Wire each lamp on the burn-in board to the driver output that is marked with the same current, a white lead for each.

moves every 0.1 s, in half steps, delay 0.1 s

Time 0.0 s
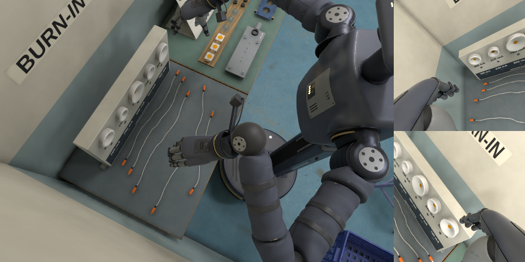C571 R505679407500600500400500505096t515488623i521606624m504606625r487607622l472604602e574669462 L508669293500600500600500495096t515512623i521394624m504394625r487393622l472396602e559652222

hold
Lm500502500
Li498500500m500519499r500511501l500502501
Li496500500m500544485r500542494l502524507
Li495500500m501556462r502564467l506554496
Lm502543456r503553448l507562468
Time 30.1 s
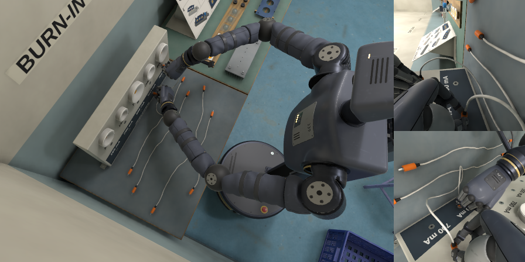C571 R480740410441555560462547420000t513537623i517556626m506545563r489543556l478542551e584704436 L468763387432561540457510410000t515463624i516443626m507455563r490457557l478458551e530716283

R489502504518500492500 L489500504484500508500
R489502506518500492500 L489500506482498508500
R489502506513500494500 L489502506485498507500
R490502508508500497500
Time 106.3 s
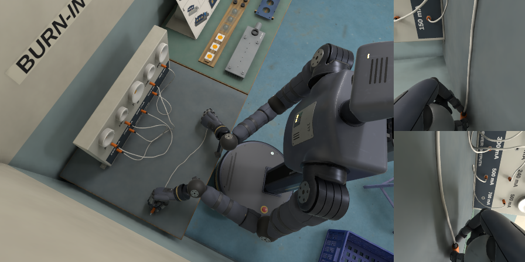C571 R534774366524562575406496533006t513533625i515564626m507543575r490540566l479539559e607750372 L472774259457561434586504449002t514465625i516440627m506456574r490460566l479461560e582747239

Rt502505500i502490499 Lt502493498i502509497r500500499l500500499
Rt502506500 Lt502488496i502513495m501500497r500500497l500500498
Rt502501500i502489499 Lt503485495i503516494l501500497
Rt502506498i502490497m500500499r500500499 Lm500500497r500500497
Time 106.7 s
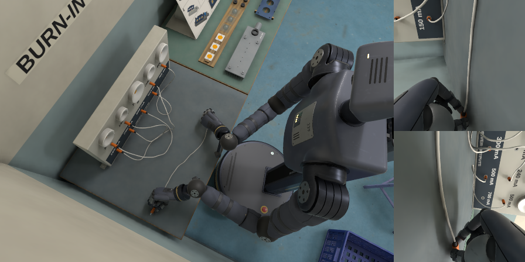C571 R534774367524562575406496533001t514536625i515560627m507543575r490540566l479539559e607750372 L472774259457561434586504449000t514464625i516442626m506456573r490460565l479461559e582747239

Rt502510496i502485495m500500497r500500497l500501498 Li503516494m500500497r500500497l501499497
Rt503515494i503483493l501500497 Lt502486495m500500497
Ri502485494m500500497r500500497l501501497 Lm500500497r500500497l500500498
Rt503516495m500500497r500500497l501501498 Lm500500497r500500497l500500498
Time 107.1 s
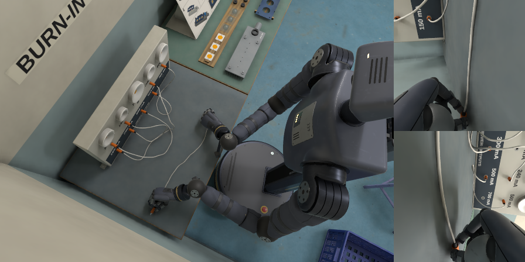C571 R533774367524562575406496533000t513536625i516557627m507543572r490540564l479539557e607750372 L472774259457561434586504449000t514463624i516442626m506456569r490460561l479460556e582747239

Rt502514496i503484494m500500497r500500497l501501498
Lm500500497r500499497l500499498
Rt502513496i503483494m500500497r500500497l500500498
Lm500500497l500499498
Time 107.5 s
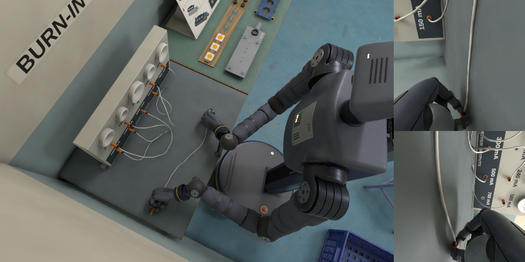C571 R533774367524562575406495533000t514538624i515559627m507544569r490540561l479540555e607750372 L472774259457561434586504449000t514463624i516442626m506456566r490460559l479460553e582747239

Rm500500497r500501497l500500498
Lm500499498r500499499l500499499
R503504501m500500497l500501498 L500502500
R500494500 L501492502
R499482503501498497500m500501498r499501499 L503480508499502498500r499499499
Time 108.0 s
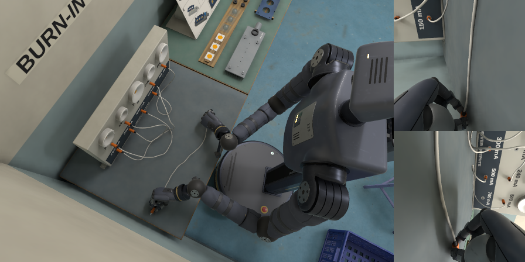C571 R534774367524562575406496533000t514538624i516559627m507544565r490541558l479541552e607750372 L472774259458561433586504449000t514463624i516442626m506455563r490458556l478459551e582747239

R491474511504490499500t501511496i502485495m500501498l500501499 L504468524497510499500t502488496i502514495
R487476523504482499500t501507498i502489497 L506464542493518498500t502492498i501510497r499499499
R482480534505476496500t501506498i502491497m500500501r500501500l500500501 L507464557490522497500t502493498i501509497m500501501r500499501
R478482541506472494500t501507498r500501501 L506462568490526497500t501493498m500501502r500500502l501500501
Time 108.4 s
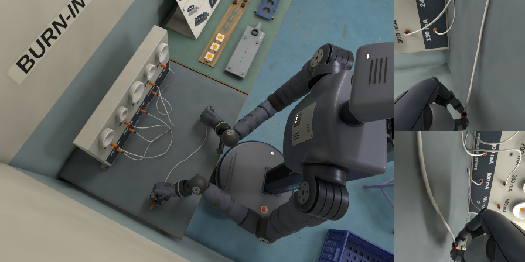C571 R531769370517559578403497524000t514536625i516558627m507545563r490542557l478542551e607750376 L473767265452560436581501441000t514464625i516442626m506455563r490458556l478459551e581746238

R477482546506470494500m500500502 L506460574490530497500
R478480548505468496500m500500502r500500501l501499501 L507458576489532498500i501508498m500500502l501501501
R478480548505468496500 L507458578489532498500
R476480548506468494500t501509497 L507458578490532495500
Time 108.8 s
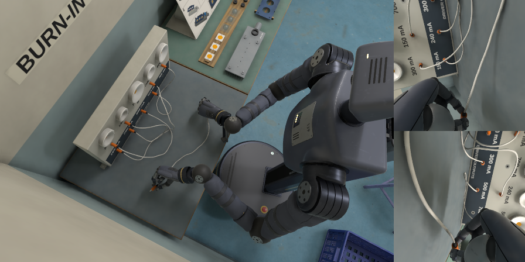C571 R525765380501555583400500501000t514536625i516558626m507545565r490542558l478541552e609748389 L474758282439556443565494424000t514464625i516442626m507456565r490458558l479459552e575745238

R474480549506468494500i500492498e505474578 L507458578490532495500
R474480549504468492500 L507458578488534496500t501491498i501509497r500500501l500500501
R476482546503468490500t501508498 L507458578489534498500t501492498i501508497
R473482545505468490500i502490497 L505458577490532497500t501491497i501509497
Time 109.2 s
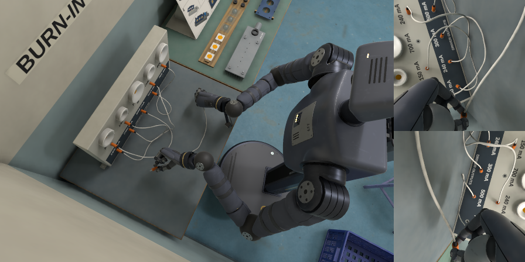C571 R519760391483552584403507477000t514537624i515559627m507545566r490542558l479541553e610743406 L475749300428553455544484412000t514464625i516443626m507455566r490458558l478459553e566743241

R470484542506468487500t501509497i502489496m500500499 L505458577490532495500i501508498
R469488538506468485500t501511497i502488496m500500498r500501499l500501499 L505458577488532496500t501490497i501509497r500500499l500500499
R465490533505468484500t501510497i501490497 L502462575488532496500t501490497i502511496m500500499l500499499
R462490530507468483500t501511496i502489496 L498466577490532497500t501489497i502513496m500500498r500499498l500499498
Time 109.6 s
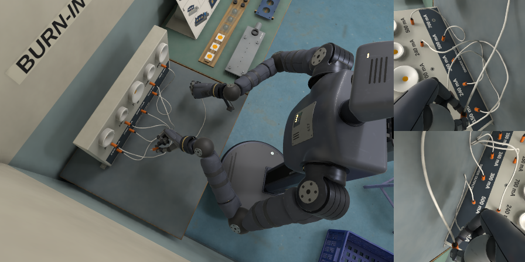C571 R512757399469551580413518454000t514536625i516558626m507545565r490542558l478541552e610735420 L476739317420552469521475405000t514464624i516442626m507455566r490458558l478459553e555739247

R458492525509470482500t501512496i502487496m500500499r500500499l500500499 L494472576490532497500t502487496i503514495r500499498
R456496521509470482500t501513496i502486495 L488478578490532495500t502485495i503515495m500500498
R453500516511468482500t501515495i502485495 L480484579490532495500
R449502513511468482500m500500499r500501499 L476490578489534498500
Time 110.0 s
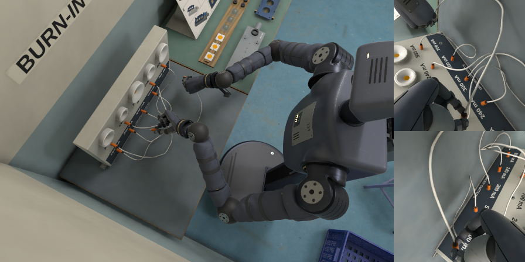C571 R502756404457551575429533438000t514536624i516558626m507545564r490542557l478541551e604727428 L473734335416552484497467406000t514464625i517443626m507455564r490457557l478458551e544732256

R448504509511470482500 L471498577489534498500e453456541
R447504505509470482500t502514495 L469502576490532495500e450448538
R452504501509472484500 L470504567492528496500e460452539
R458504501509476489500 L472504556493524498500
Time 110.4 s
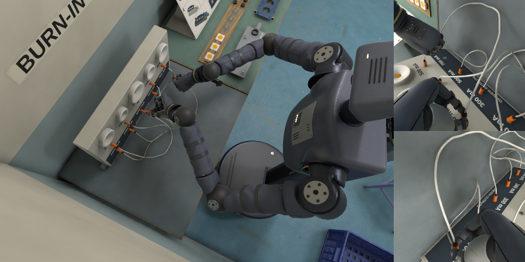C571 R490757406448551568450547427000t514537624i516558626m507545563r490543556l478541551e594720431 L467733353416554500474459413000t514464624i517443626m507455563r490457556l478458551e533722265

R466502501506480492500t501512496i502487495 L479504545495520497500
R477502499504486492500t501508498i502490497 L484500535495514497500
R487500500t501506498i502492497m500500501r500499501l501500501 L491500518497508499500t503488496i501513495
R496500501499498498500t501507498i501492498m500500502 Lt502492498i500509497
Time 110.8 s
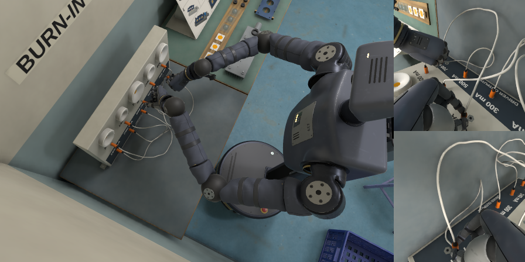C571 R483757406443552563463553423000t514536624i516558626m507545563r490543556l478541551e587716430 L463734363417555509462456419000t514464624i517443626m507455563r490457556l478458551e528715273

R500500500500498500500t501508498r500499502l501500502 Li500508497m500500501
Rm499500502 Lt502492498m500500502r500501501l501500501
R502500499
L500500500i501508498r500501502l501501501
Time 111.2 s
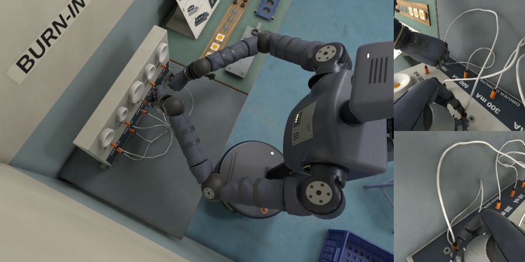C571 R483757406442552563464553423000t514536625i516558627m506545565r490542558l479541553e587716430 L463734362417555510461456419000t515464625i516443626m507455564r490458557l478458552e528715274

R510500505
R523500513
R529500524
R524500534
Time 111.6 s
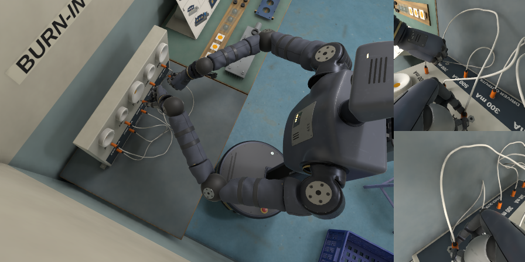C571 R486757408442552563464553423000t514536625i516558627m506545566r490542558l479541553e589715432 L462734362417555509461456419000t515464625i516442626m507455565r490458558l479459553e528715274

R510502535
R491504529i502490497l500499500
R484502520
hold
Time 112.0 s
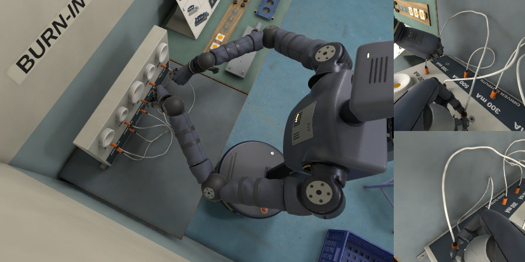C571 R487758415442552563464553423000t514536625i516558627m506545566r490542558l479541553e593713435 L463734363417555509461456419000t515464625i516442626m507455565r490458558l479459553e528715274

Lt500492498m500501501l500500501
R502500499
hold
hold
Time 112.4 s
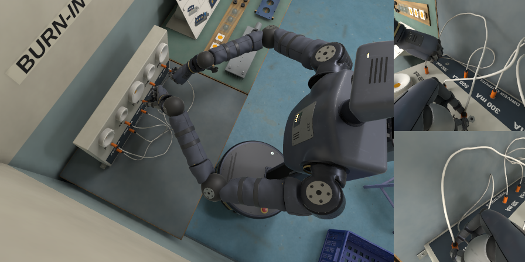C571 R487758415442552563464553423000t514536625i516558627m506545566r490542558l479541553e592713435 L463734363417555509462456419000t515464625i516442626m507456566r490458559l478459553e528715274

hold
R487500481
R477500463
R475498458
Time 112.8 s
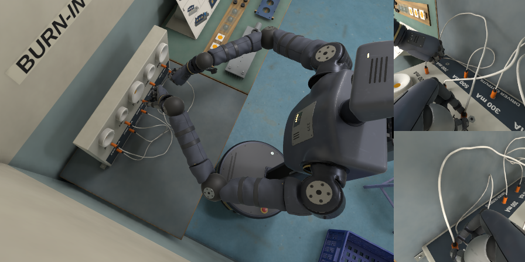C571 R485758413442552563464553423000t514536625i516558627m506545566r490542558l479540553e591714434 L463734363417555509462456419000t515464625i516442626m507456566r490458559l478459553e528715274

R481496464
R490496478
hold
hold
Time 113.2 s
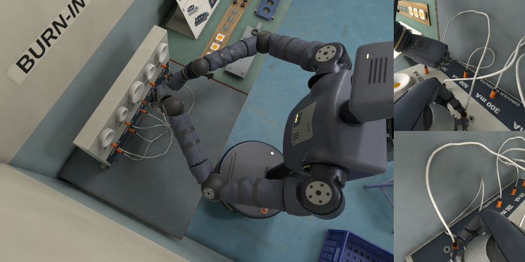C571 R481758407442552563464553423000t514536625i516558627m506545566r490542558l479540553e586716430 L462734362417555509461456419000t515464625i516442626m507456566r490458559l478459553e528715274

hold
R501510502507500496500 L496510501493500504500
R501520504515500493500 L492522503485500507500
R501524504518500492500 L492526503480500509500
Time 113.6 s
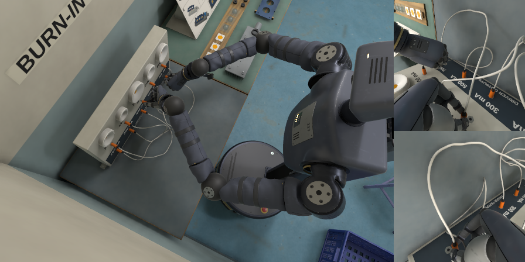C571 R482759407443551565465557425000t514536625i516558627m506545566r490542558l479540553e585716429 L462736363416554507462453420000t515464625i516442626m507456566r490458559l478459553e528715274

R502522506520500491500 L493526504480500509500
R499516504516500492500 L493520504484500508500
R499510503513500494500 L494510502487500506500
R496504501 L494504502
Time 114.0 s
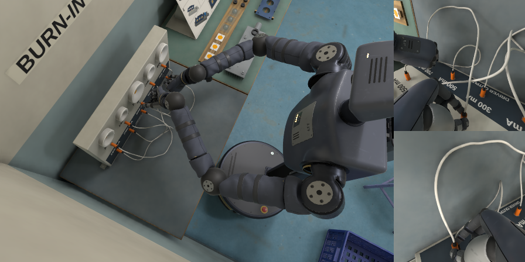C571 R482763409446545571469568433000t514536625i516558627m506545566r490542558l479540553e582716426 L460741363413549500466440428000t514464625i516442626m507456566r490458559l478459553e528713279

R494502502 L494502502
R492500503 L492500503
R492500503 L493500504
R493500504 L493500504
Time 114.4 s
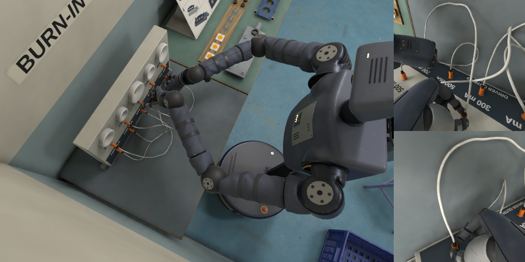C571 R480764409447545572470569434000t514536625i516558627m506545566r490542558l479540553e581716425 L459741364413549499466439429000t515464625i516442626m507456566r490458559l478459553e527712280

R493500504 L492500503t499492497i502509497
L492498503t499490497i502511496m500499499l500500499
Lt499489497i502512496m500499498r500499498l500499499
Lt499487496i502513496l500499498
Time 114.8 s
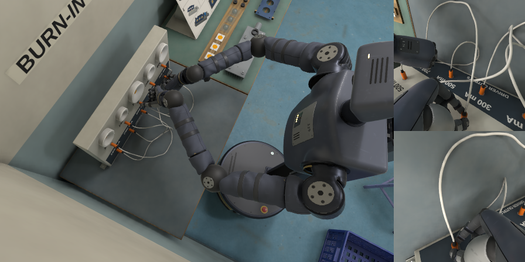C571 R480763410447545572469569434000t515536625i516558627m506545566r490542558l479540553e580716425 L458741364413549499466439429000t515464625i516443626m507456565r490458559l478459553e527711281

Lt499486495i502514495m500500498
Rt501510497i501489496 Lt500482493i503518493
R496500501t501513496i502485495m500500499 Lt501475489i504525488
R495500504t501514496m500500498r500501499l500501499 L492500501t502473488i505527487
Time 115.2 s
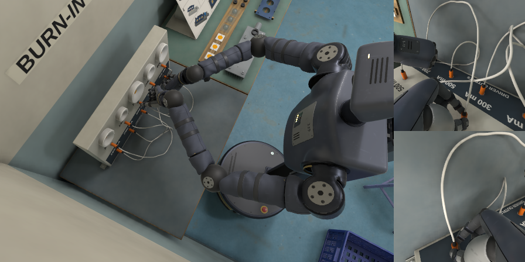C571 R480763410447545572469569434000t515536625i516557626m506545566r490542558l479540553e580716425 L458741364413549499466439429000t515464624i517443626m507455563r490457557l478458551e527711281

R495500504494500502500t502515495i503484494r499501498 L490500501506500498500r500499499
R494498506487500506500t502518494i503481493l500501498 L488500502513500496500t502474489
R492498509484500508500t502521492i503479491m500500499 L487500500516500492500
R492500509484500508500t502523491i504477490r500500499 L487498500518500492500
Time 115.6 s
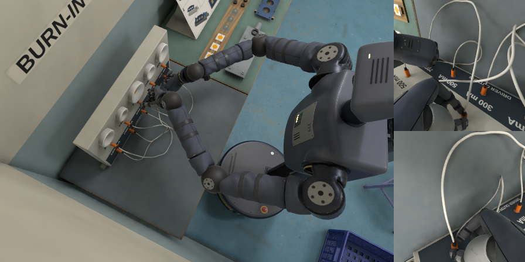C571 R479763410445547569468564430000t515536625i516557626m506545564r490543557l478542551e581716426 L458741364414551502465444425000t514463624i516444626m507455563r490457556l478458551e527712281

R492500507482500508500t503525490i503474488 L485500501518500492500
R494504506484500508500t504527489i499473487 L485500501517500494500
R492502507491500505500 L485502501509500497500
Rt505527488
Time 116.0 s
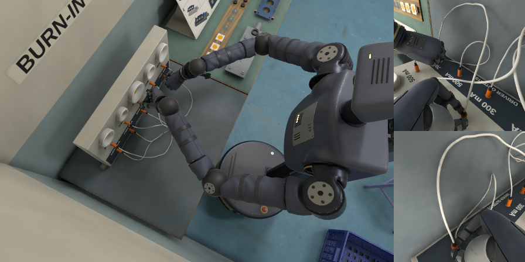C571 R479763410443552563464554424000t513537625i516556626m506545563r490543556l478542551e584716428 L457740364417555509462456419000t514463624i516444626m507455563r490457556l478458551e528714278

hold
hold
R497502503t504524490i504476489l500500501 L492502501t501486496i502514495
R498502501t503511496i502489495m500499504r500498503l501498502 L498500501t499500500i500501500
